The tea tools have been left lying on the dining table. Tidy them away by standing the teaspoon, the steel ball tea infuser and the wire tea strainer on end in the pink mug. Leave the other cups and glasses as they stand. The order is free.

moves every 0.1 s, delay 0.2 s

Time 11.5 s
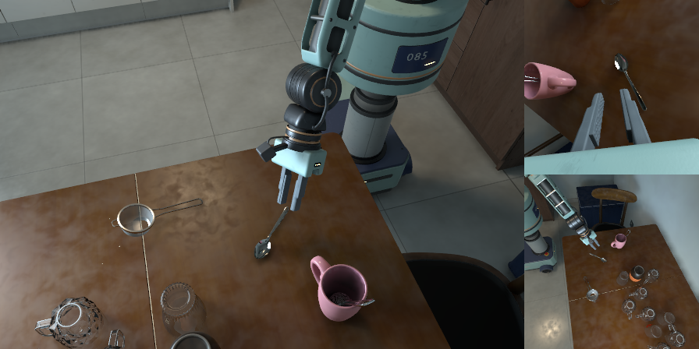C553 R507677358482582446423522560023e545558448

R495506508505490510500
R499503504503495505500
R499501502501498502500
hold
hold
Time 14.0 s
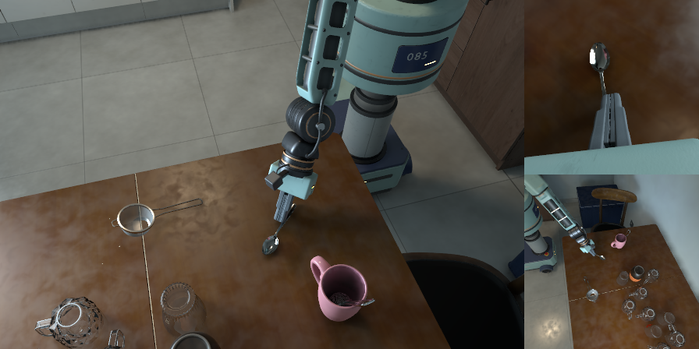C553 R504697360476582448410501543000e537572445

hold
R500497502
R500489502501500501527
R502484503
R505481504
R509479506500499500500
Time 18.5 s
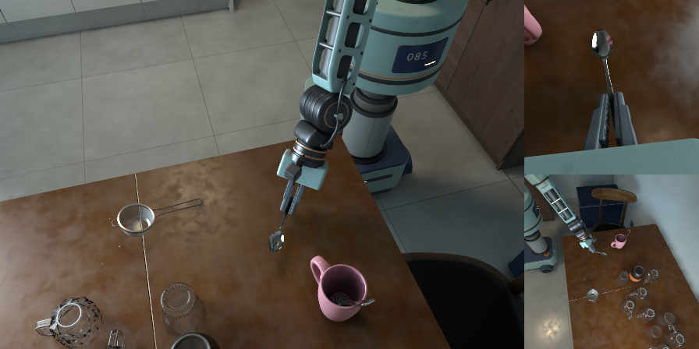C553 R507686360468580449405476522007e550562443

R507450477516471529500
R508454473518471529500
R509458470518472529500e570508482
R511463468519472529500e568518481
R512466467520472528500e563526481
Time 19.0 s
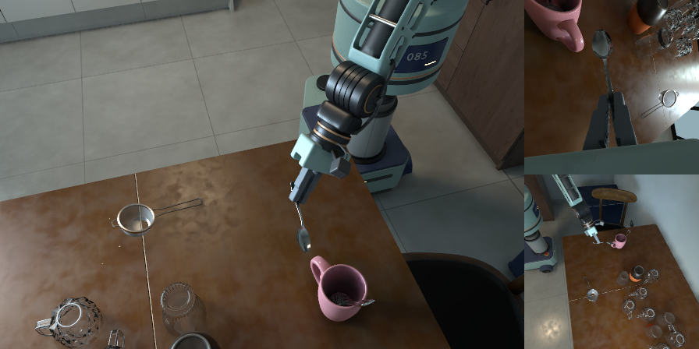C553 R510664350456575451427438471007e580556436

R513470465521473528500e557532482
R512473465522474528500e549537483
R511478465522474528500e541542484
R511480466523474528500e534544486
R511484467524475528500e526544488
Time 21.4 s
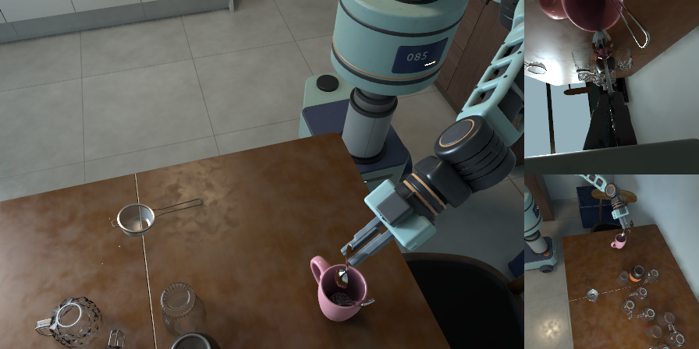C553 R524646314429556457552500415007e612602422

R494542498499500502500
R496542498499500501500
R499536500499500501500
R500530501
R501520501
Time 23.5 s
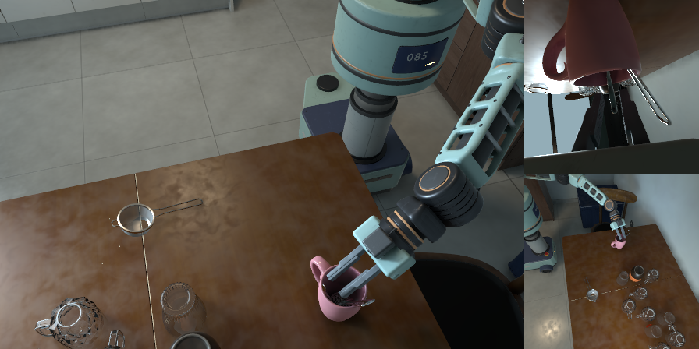C553 R525667315428554456550496414022e614616423

R494484515477518482500
R484487517473521479500
R473490520472523477500
R464493521472524476540
R455496524473525477540
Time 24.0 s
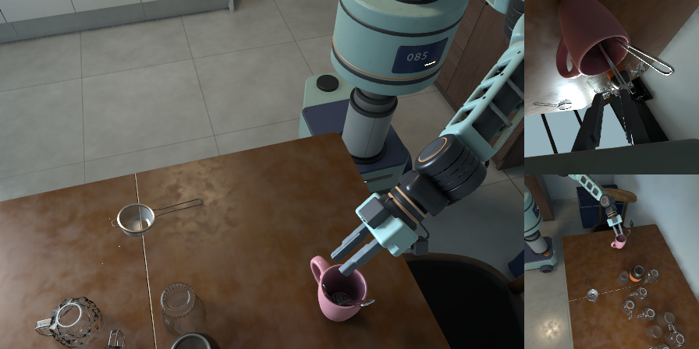C553 R522661322432559456519456412022e617606423

R450498526473525477540
R444500528474525477540
R440501528474525477540
R438503529476526478535
R438505528477526478500
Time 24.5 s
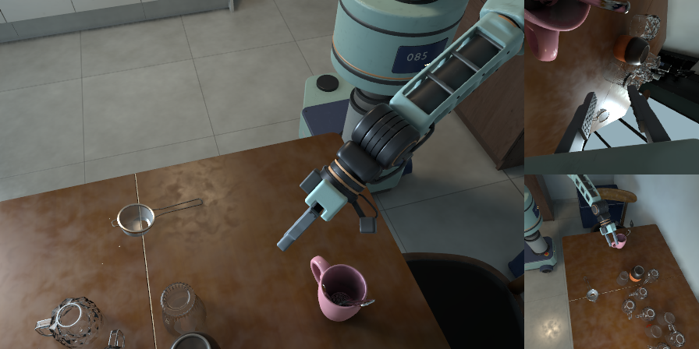C553 R499661333438565456467427440062e602595422

R437506528477525479500
R437506528477525479500
R437507527478526479500
R439508526478527478500
R440510526479528478500
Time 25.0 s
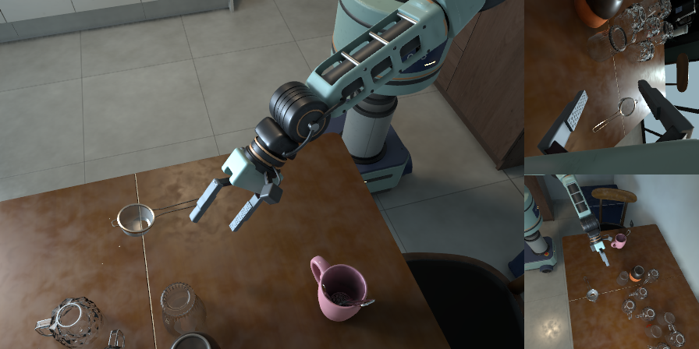C553 R473663343443569456430431482080e583592422

R442509525478529478500
R446509523479529478500
R452510520479530478500
R458509518481528479500
R466509515484525482500
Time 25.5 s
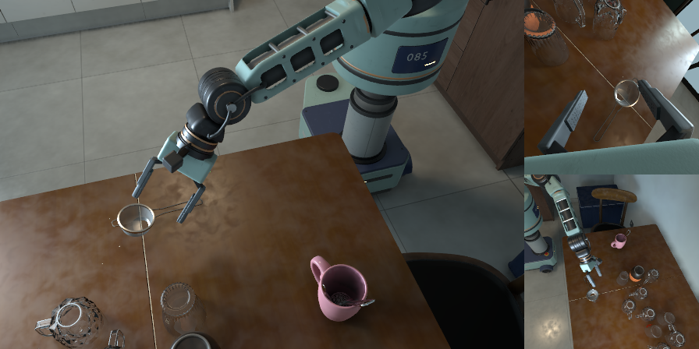C553 R445668354449575457415466541080e553599428

R476507511488518487500
R485506506492511492500
R493503503496505496500
R496501502
hold
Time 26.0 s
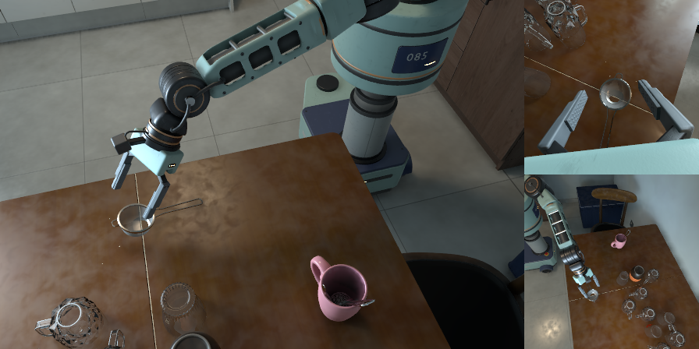C553 R434671359453577457425491566080e540605434

R500499500
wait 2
R499505500
R499512499500501500500
R497525499
R496534499
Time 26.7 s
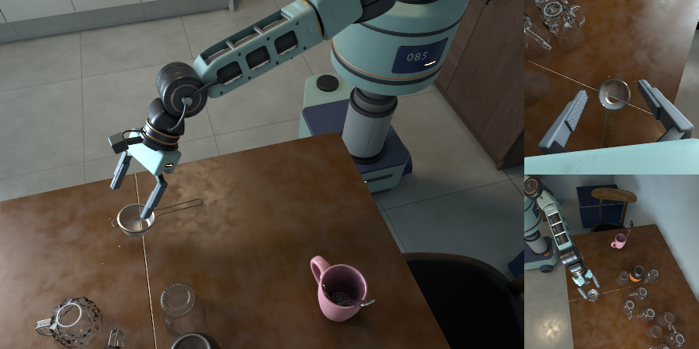C553 R434672358454577457425492566080e539607435

R495537499
R496533498
R497523498
R498515499499500500460
R499507500499500500460
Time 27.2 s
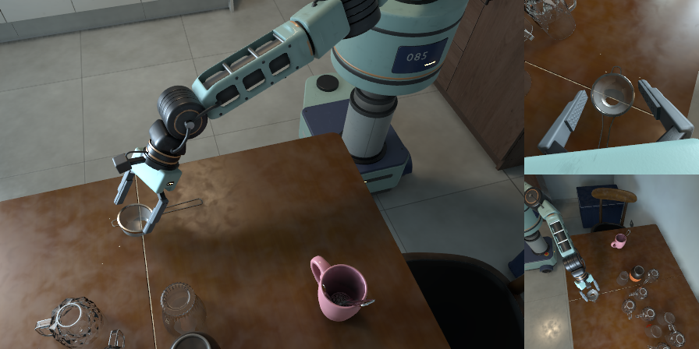C553 R432686358453578458426492567080e534618438

R500503500500500500460
R500501500500500500460
R500501500500500500490
R500501500500500500490
R500501500500500500490
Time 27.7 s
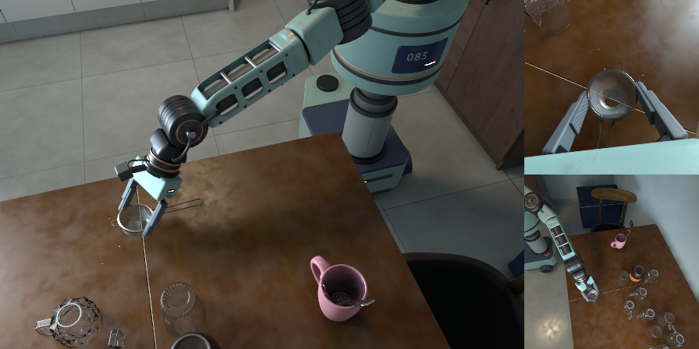C553 R432689358453577457426492567066e533620439

hold
hold
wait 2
R503496498
R508490496498498501500
R518479490495494503500
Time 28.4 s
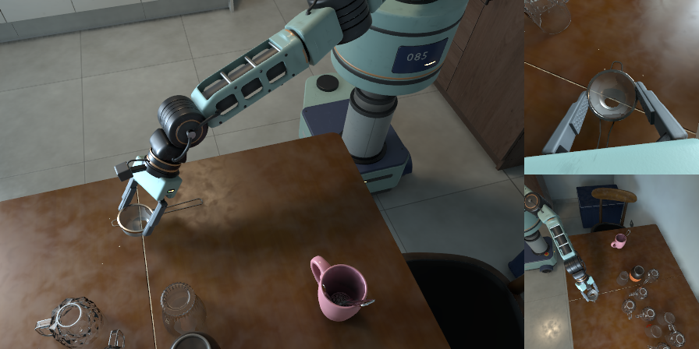C553 R432689357453577457426492567066e533620439

R528471485491491505500
R536468481489488507500e539452477
R540468480488488508500e537456481
R542467479488487509500e537464484
R546464476487487509500
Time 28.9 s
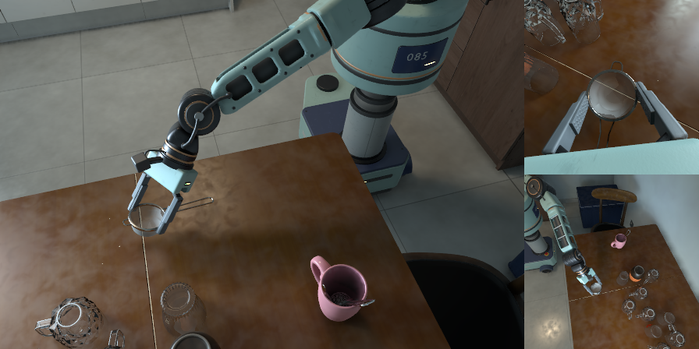C553 R444678351455567441418495557066e547603430

R550462474486486510500
R554461472485486510500
R555461473486487510500
R555462473486488510500
R556463473486489510500
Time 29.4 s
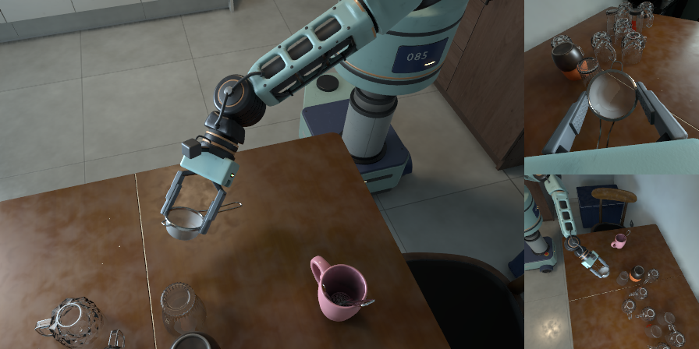C553 R467662340461547420409493540066e566591425

R556464473486489510500
R556465474486490511500
R557466474485490511500
R558467474484490512500
R559468474484490512500
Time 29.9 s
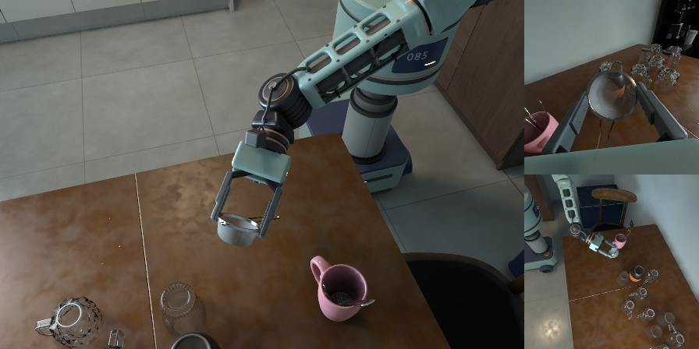C553 R492646329470522407405486527066e586590422

R560469474482489513500
R560470475480489515500
R557475477479489515500
R551482480479490515500
R540490485482492512500
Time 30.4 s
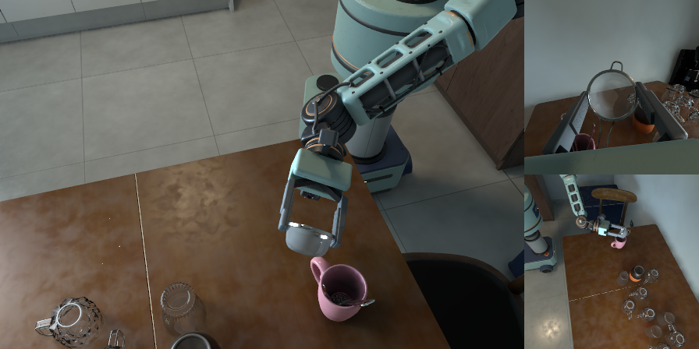C553 R519633318485490402405473518066e600596421

R526497491487494509500
R515500495492496505500
R507500498496498503500
hold
hold
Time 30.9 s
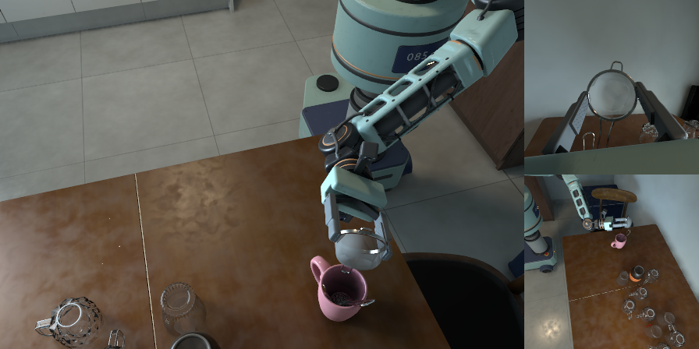C553 R531630314495471404408464515066e602604421

hold
R500507502
R500515503
R500529506
R500538507
R500544507501500500500
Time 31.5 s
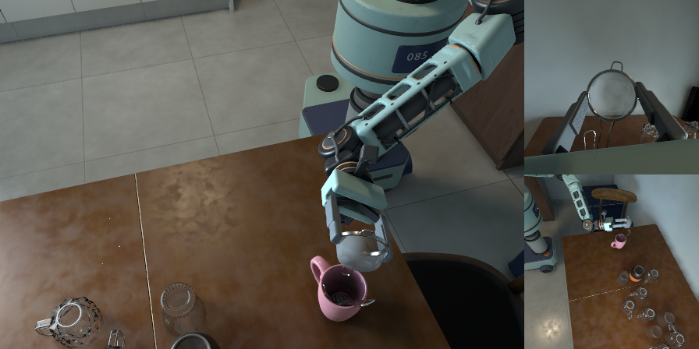C553 R531634315496470405408464515066e601608420

R500543504
R500537502
R500531500
R500521500
R500512500
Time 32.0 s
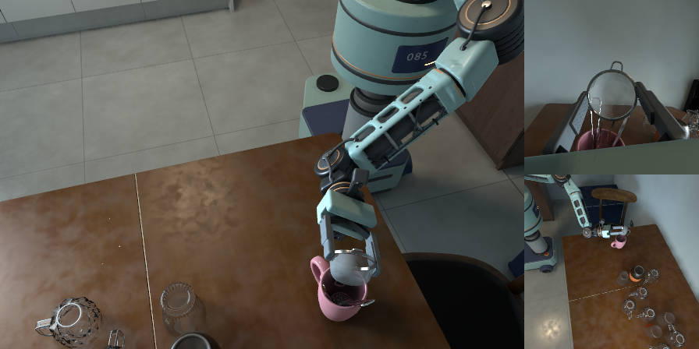C553 R531652317496471404408464515066e598620421

R500505500
R500502500500500500514
R500501500
R500501501
R500501501
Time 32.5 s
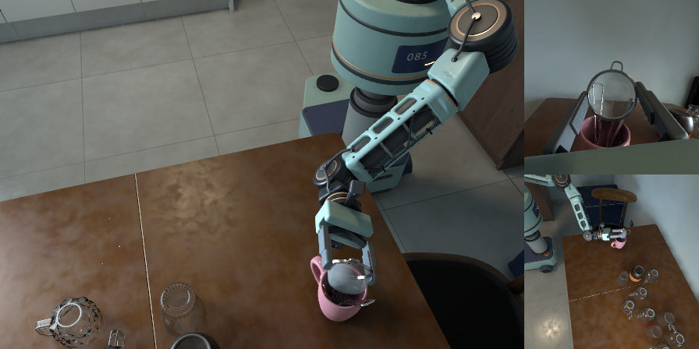C553 R531657316496471404408463515066e597623421

hold
R500500500
hold
hold
hold
hold
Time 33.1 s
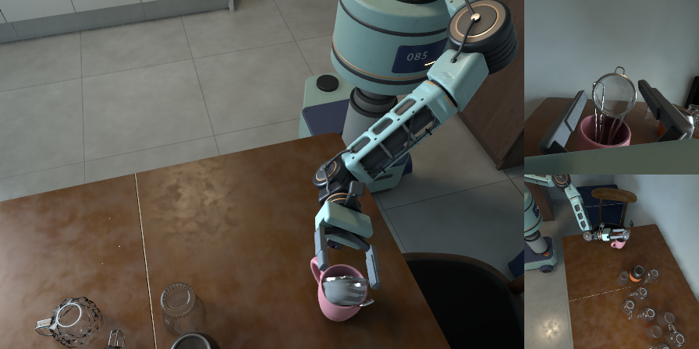C553 R531657316496471404408463515080e597623421

hold
R500499504
R501498508e502494499
R501497516
R502496524
R502494534
R504490540
R504483543
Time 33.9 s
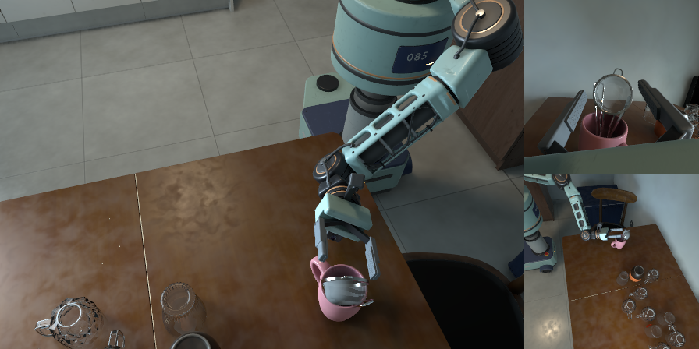C553 R531656323496471404408463515080e601619421

R503477543
R503472539
R502470533
R502475524
R501483516
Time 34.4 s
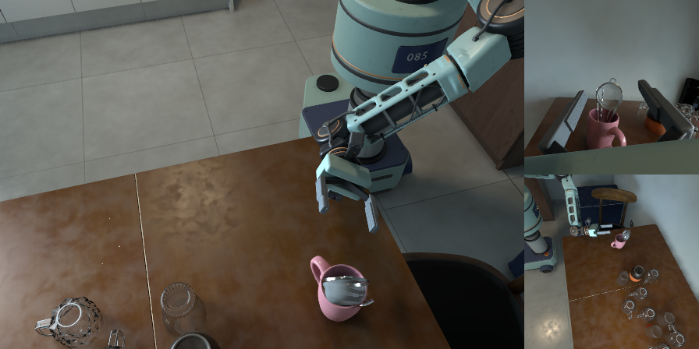C553 R532648341496471404408463515080e610610422

R501491508
hold
R500498501
hold
hold
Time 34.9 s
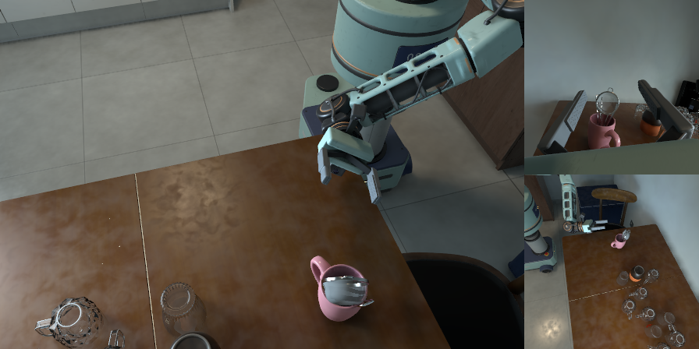C553 R532642346496471404408463515080e612607422

hold
R500500500
hold
hold
hold
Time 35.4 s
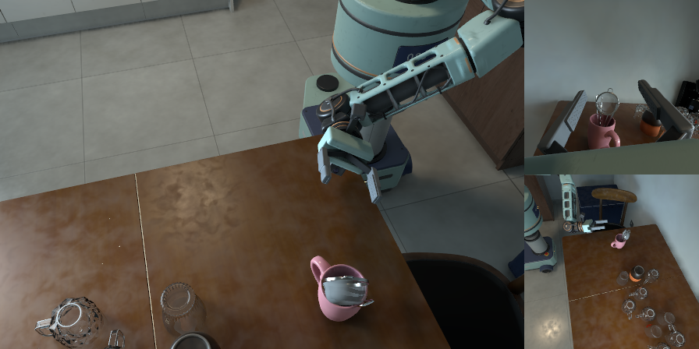C553 R532642346496471404408463515080e612607422

hold
hold
hold
hold
hold
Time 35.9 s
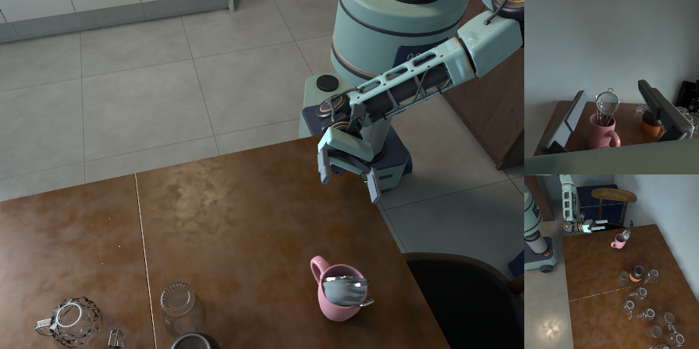C553 R532642346496471404408463515080e612607422

done
